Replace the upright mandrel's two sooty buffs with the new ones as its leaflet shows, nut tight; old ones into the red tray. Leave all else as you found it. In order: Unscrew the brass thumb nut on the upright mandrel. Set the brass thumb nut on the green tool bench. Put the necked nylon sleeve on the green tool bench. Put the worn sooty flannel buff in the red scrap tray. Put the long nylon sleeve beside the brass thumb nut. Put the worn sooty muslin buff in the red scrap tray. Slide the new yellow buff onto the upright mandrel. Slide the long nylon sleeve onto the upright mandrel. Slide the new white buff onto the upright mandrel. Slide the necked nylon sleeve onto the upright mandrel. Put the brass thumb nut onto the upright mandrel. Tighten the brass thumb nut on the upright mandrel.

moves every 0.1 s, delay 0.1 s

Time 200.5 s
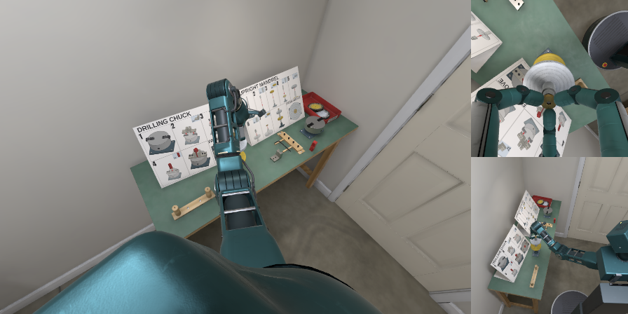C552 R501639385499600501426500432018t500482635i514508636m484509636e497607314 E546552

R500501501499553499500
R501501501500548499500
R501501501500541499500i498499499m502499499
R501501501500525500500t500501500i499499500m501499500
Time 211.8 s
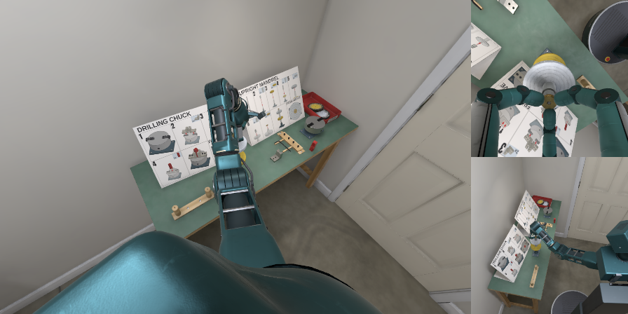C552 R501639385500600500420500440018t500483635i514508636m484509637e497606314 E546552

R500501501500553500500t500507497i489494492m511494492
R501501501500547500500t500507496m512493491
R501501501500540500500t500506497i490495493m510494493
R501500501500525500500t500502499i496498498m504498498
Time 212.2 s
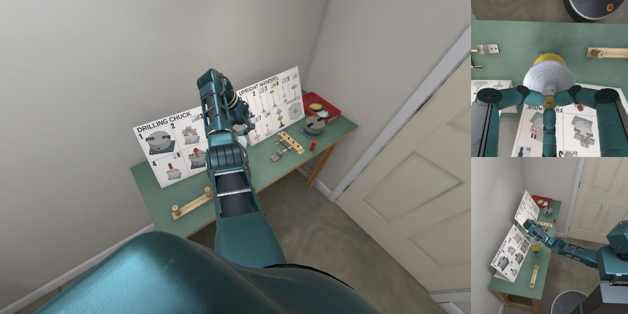C552 R501640385500600501400500504018t500483635i514508636m484509637e495590321 E546552

R501500501500508500500t500499500i501500500m499500500
R501501501500488501500
R501501501500471501500t500497500i502501500m498501500
R501501500500458500500t500497500i502501500m497502500
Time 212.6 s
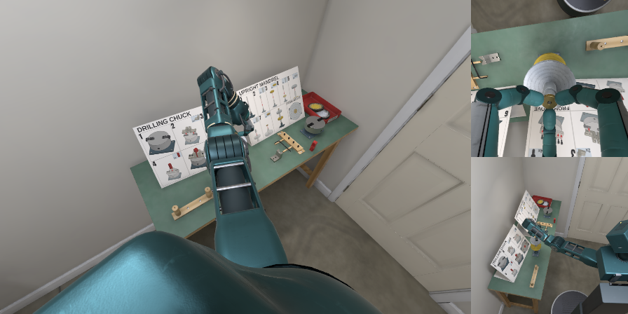C552 R501640385500600500400500494021t500482635i516509636m483510637e495593320 E546552

R500500500500450500500t500496500i503502500m496502500
R500500500500446500500t500498500i503502500
R501500500500445500500t500500501i501500500m501500500
R501500499501446500500t500505501i496497500m504497500
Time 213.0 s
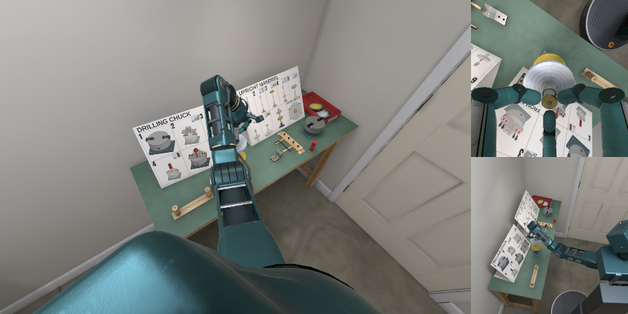C552 R501640385500600500430500428027t500478635i519511637m480511637e498608313 E546552

R501500500501446500500t500505501
R501500500501459500500t500504501i496497500m505497500
R500500500500480500500t500499500i499500499m501500499
R500501499499509501500t500505496i491495493m509495493
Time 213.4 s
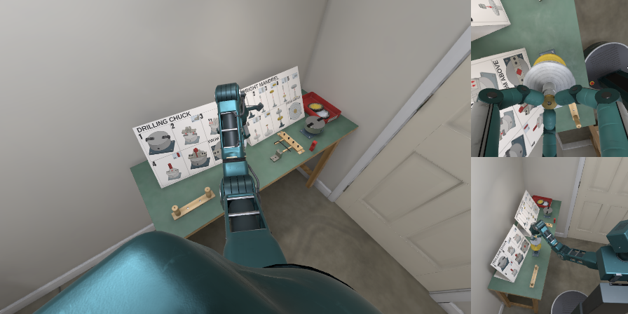C552 R501639385500600501480501402019t500482637i515509637m484509637e502614310 E546552

R500501500499535501500t500503497i495497496m506497495
R500500500500550500500t500503499i497498499m505497498
R500500500500554499500
R500501500500555499500
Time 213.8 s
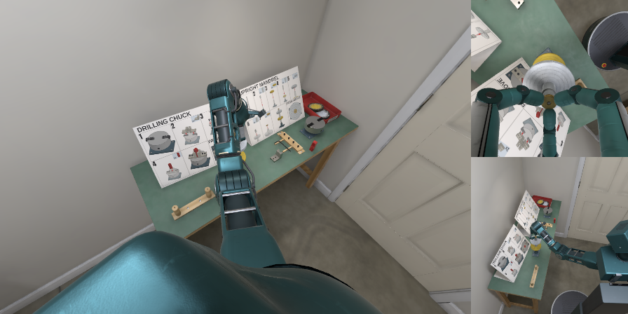C552 R501639385500600500427500431018t500483636i514508636m484509636e498608313 E546552

R500501501500554500500
R501501501500550500500i496498498
R501501501500544500500
R501501501500535499500t500502499i497498499m503498498
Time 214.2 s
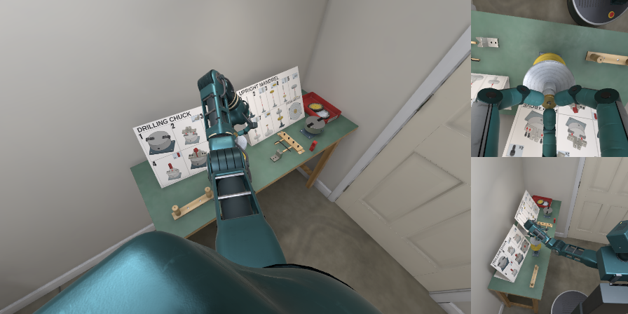C552 R501639385500600501400500496018t500483636i514508636m484509637e495593320 E546552

R501501501500520500500t500501500i499500500m501500500
R501501501500502500500t500499500i501500500m499500500
R501501501500482501500t500498500i501501500m498501500
R501502500499466500500t500497500i502501500m498501500
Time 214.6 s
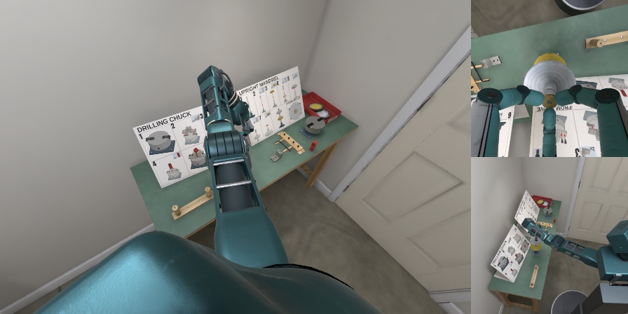C552 R501639385500600501400500504020t500482636i515509637m484509636e495590321 E546552

R501501500500455500500t500497500i502501500m497502500
R500500500500449500500t500496500i504502500m497502500
R500500499500446500500
R500500499500445500500t500503500i498499500m502499500
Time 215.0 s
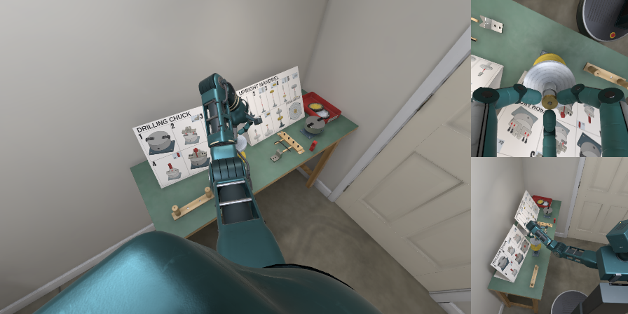C552 R501640385500600500421500439028t500477636i519511637m480511637e497606314 E546552

R501500500501445501500t500506500i496497500m504497500
R501500501501448501500
R501500500501466500500t500504500i496497500m505497500
R501500500500488500500t500502498i495497497m505497497
